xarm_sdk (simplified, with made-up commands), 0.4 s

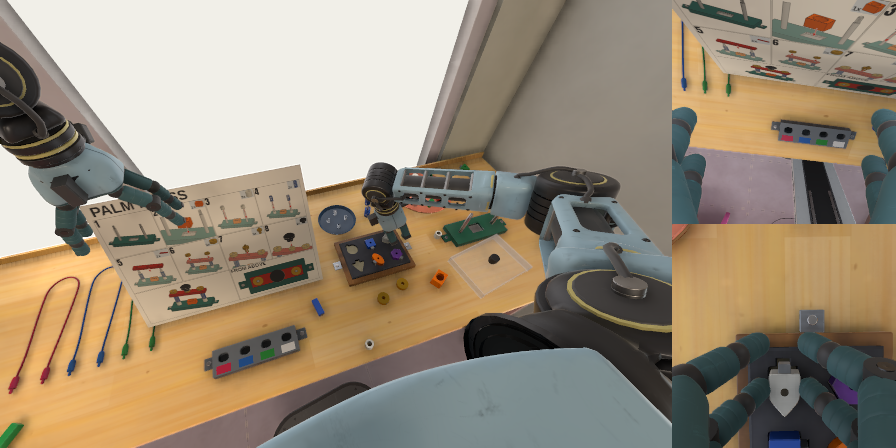R 433 -361 51, -5 -34 -94, -99 13 0, 18, tips 19 -17 131, 19 17 131, -19 18 132, -19 -17 132. L 477 154 318, 0 0 -100, 0 -100 0, 112, tips 19 66 131, 19 -66 131, -19 -66 131, -19 66 131. Base. Head -25 52. Camera 122 -33 632, 56 -26 -79, -42 -91 0
right.set_servo_cartesian([433.4, -361.4, 50.7, 179.9, -20.2, -97.7])
right.set_gripper_position(136)
right.move_thumb(18.6, -17.1, 130.7)
right.move_index(18.6, 17.0, 131.0)
right.move_middle(-18.6, 18.0, 131.7)
right.move_ring(-18.6, -17.3, 131.8)
left.set_servo_cartesian([477.5, 154.4, 317.8, -179.9, 0.1, 0.0])
left.set_gripper_position(850)
left.move_thumb(18.6, 66.1, 131.0)
left.move_index(18.6, -66.1, 131.1)
left.move_middle(-18.6, -66.1, 131.1)
left.move_ring(-18.6, 66.1, 131.0)
base.move(0.0, 0.0, 0.0)
head.move(-25.0, 52.0)

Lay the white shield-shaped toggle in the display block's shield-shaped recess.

right.set_servo_cartesian([433.5, -361.5, 45.6, 180.0, -20.2, -97.7])
right.set_gripper_position(137)
right.move_thumb(18.6, -16.9, 130.9)
right.move_index(18.6, 17.3, 131.1)
right.move_middle(-18.6, 7.9, 128.6)
right.move_ring(-18.6, -8.8, 129.4)
left.set_servo_cartesian([477.4, 154.5, 317.8, -179.9, 0.1, 0.0])
base.move(-0.2, -0.2, 0.0)
